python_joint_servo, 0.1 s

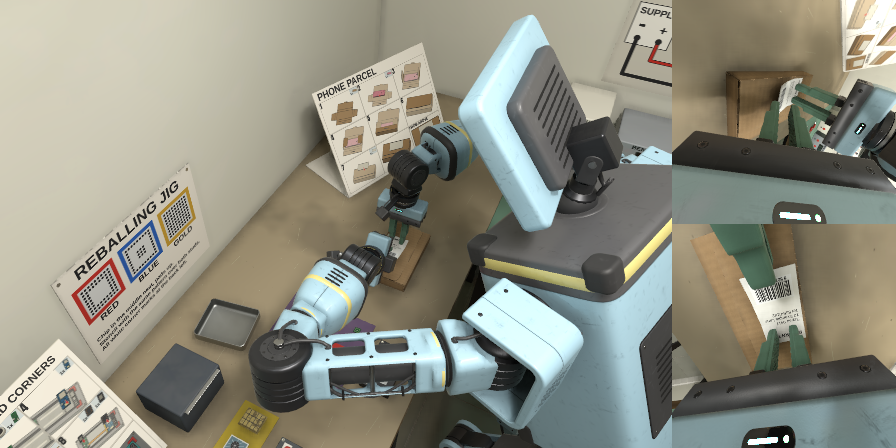R joints 118 13 -95 93 90 -81 -31, 476 12 42, -2 7 -100, 93 36 0, 16. L joints 118 57 -107 129 70 -25 100, 445 88 65, 28 -73 -62, 23 -58 78, 14. Torso joints 375. Base. Camera -82 732 1017, 51 -47 -72, -67 -74 0
right.servo_j([2.061, 0.229, -1.652, 1.630, 1.579, -1.422, -0.540])
right.gripper.move(0.016)
left.servo_j([2.059, 1.001, -1.864, 2.253, 1.215, -0.444, 1.750])
left.gripper.move(0.014)
torso.move(0.375)
base.move(0.000, 0.000, 0.000)

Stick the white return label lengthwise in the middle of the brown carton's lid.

right.servo_j([2.066, 0.224, -1.646, 1.629, 1.587, -1.429, -0.536])
left.servo_j([2.126, 1.093, -1.875, 2.302, 1.366, -0.462, 1.620])
